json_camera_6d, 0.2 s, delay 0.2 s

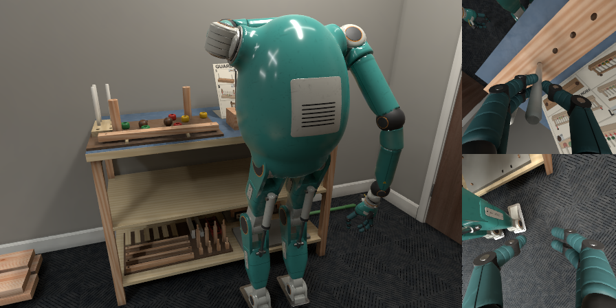R 551 324 1401, -20 79 58, 98 16 12, 39, tips 0 -29 145, 12 28 147, -12 28 147. L 266 -370 1520, 1 93 36, -88 -16 44, 4, tips 0 11 145, 12 -9 146, -12 -11 147. Base. Camera 1237, -1 -93 -37
{"right": {"position": [0.551, 0.324, 1.401], "rotation": [-0.003, -0.592, 0.806, 0.979, 0.162, 0.123], "gripper": 0.039, "thumb": [0.000, -0.029, 0.145], "index": [0.012, 0.028, 0.147], "middle": [-0.012, 0.028, 0.147]}, "left": {"position": [0.266, -0.370, 1.520], "rotation": [-0.471, 0.326, -0.820, -0.882, -0.162, 0.442], "gripper": 0.004, "thumb": [0.000, 0.011, 0.145], "index": [0.012, -0.009, 0.146], "middle": [-0.012, -0.011, 0.147]}, "base": [0.000, 0.000, 0.000]}

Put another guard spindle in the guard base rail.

{"right": {"position": [0.551, 0.324, 1.402], "rotation": [-0.004, -0.592, 0.806, 0.979, 0.162, 0.123], "gripper": 0.040, "thumb": [0.000, -0.029, 0.145], "index": [0.012, 0.028, 0.146], "middle": [-0.012, 0.028, 0.146]}, "left": {"position": [0.264, -0.360, 1.524], "rotation": [-0.471, 0.329, -0.818, -0.882, -0.149, 0.448], "gripper": 0.000, "thumb": [0.000, 0.002, 0.141], "index": [0.012, -0.003, 0.144], "middle": [-0.012, -0.002, 0.143]}, "base": [0.000, 0.000, 0.000]}
